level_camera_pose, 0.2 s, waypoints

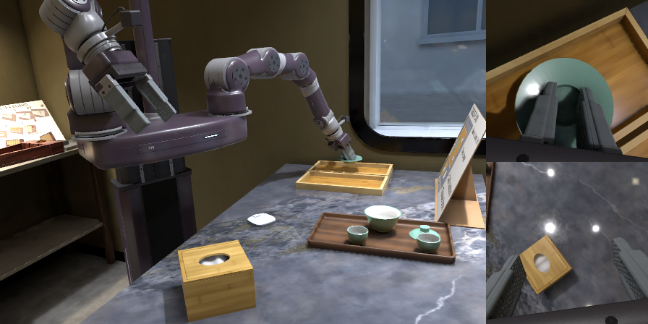R -156 86 647, 57 81 -13, -24 0 -97, 94. L 413 430 1564, 53 81 25, 43 0 -90, 24. Base. Camera 503, -2 26 97, 100 8 0
R461521412557581487476500403094 L603608641553581525543500410024 B500500500

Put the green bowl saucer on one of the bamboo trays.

R461522412557581486476500403094 L604607643552581526545500411026
